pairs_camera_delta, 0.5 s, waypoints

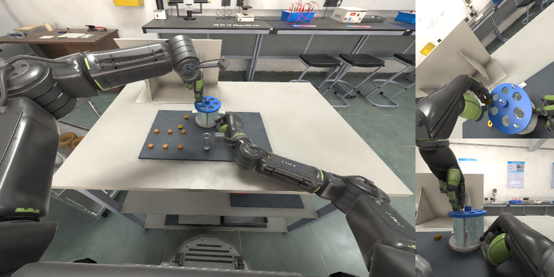R 42 -67 598, -52 -9 85, 35 -93 11, 0, tips 21 44 81, 17 51 125, 6 43 74, -10 41 66, -22 39 60. L -38 -165 570, 0 61 80, -6 79 -60, 8, tips 15 -34 124, 24 -59 126, 6 -56 125, -9 -40 59, -21 -40 54. Base. Head 2 48. Camera 1274, 0 -67 -74

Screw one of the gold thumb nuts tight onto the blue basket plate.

R: position x=+0 y=+3 z=+5 rotation rx=-0.7 ry=+0.0 rz=-0.1 grip=+1 thumb thumb_x=+0 thumb_y=+0 thumb_z=+0 index index_x=-1 index_y=+2 index_z=+0 middle middle_x=+0 middle_y=+0 middle_z=+0 ring ring_x=+0 ring_y=-1 ring_z=+1 little little_x=+0 little_y=+0 little_z=+1 | L: position x=+1 y=+1 z=+2 rotation rx=-0.2 ry=+27.5 rz=+30.5 grip=-8 thumb thumb_x=+1 thumb_y=-17 thumb_z=-6 index index_x=-2 index_y=+10 index_z=-4 middle middle_x=+0 middle_y=+7 middle_z=-3 ring ring_x=+0 ring_y=-1 ring_z=-3 little little_x=+0 little_y=-2 little_z=-3 | base forward=+0 left=+0 turn_left=+0.0
